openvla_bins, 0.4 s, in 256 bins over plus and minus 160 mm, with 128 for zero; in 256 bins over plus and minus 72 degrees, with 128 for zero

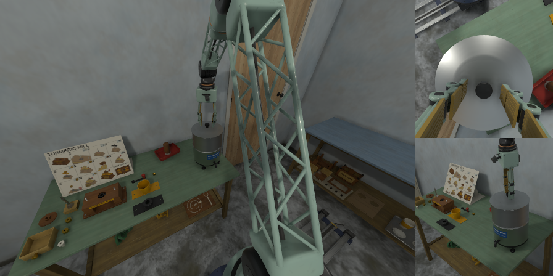R -2 -105 957, 0 81 59, -99 -7 10, 71. Camera 1588, 0 -81 -59

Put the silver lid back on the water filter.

128 88 99 128 128 128 102
